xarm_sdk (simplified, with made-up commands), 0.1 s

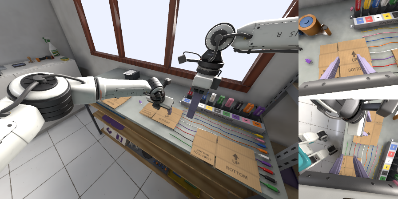R 425 -219 188, -5 5 -100, 76 -64 -7, 40. L 587 -154 51, 38 -33 -87, -65 -76 0, 70. Base. Head -7 38. Camera 156 -10 478, 78 -9 -61, -12 -99 0
right.set_servo_cartesian([425.3, -219.1, 188.2, -176.2, -0.3, 50.0])
right.set_gripper_position(268)
left.set_servo_cartesian([587.3, -153.7, 50.9, 179.8, -30.0, -40.4])
left.set_gripper_position(468)
base.move(0.0, 0.0, 0.0)
head.move(-6.9, 37.9)

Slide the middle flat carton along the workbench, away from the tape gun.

right.set_servo_cartesian([425.3, -219.1, 188.2, -176.1, -0.3, 50.0])
left.set_servo_cartesian([587.2, -153.8, 41.9, 179.8, -30.0, -39.9])
